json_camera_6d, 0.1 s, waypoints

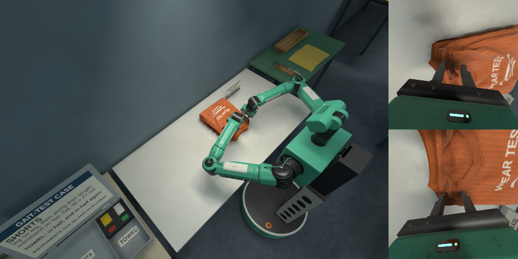R 397 -97 1659, -15 47 87, -80 -57 17, 42. L 275 1 1595, -6 38 92, -41 -85 33, 39. Base. Camera 2240, -4 -56 -82
{"right": {"position": [0.397, -0.097, 1.659], "rotation": [-0.582, 0.673, -0.456, -0.800, -0.574, 0.174], "gripper": 0.042}, "left": {"position": [0.275, 0.001, 1.595], "rotation": [-0.910, 0.359, -0.207, -0.411, -0.851, 0.327], "gripper": 0.039}, "base": [0.000, 0.000, 0.000]}

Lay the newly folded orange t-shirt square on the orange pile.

{"right": {"position": [0.397, -0.090, 1.670], "rotation": [-0.581, 0.676, -0.453, -0.800, -0.577, 0.165], "gripper": 0.042}, "left": {"position": [0.275, 0.008, 1.606], "rotation": [-0.913, 0.355, -0.201, -0.404, -0.856, 0.323], "gripper": 0.039}, "base": [0.000, -0.001, 0.000]}
